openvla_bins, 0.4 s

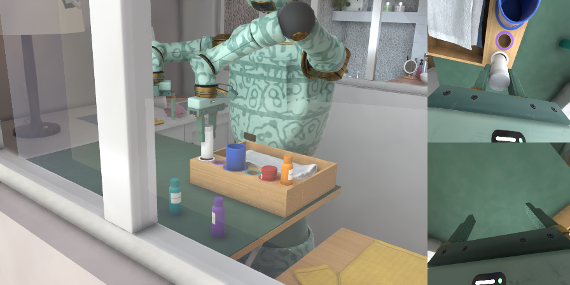R -201 -91 1524, -1 95 30, 100 -2 9, 110. L -21 -19 1306, 0 95 31, -67 23 -71, 36. Base. Camera 517, 1 -95 -30

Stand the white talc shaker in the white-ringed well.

128 128 128 128 128 128 254 128 131 128 128 128 128 76 128 128 128
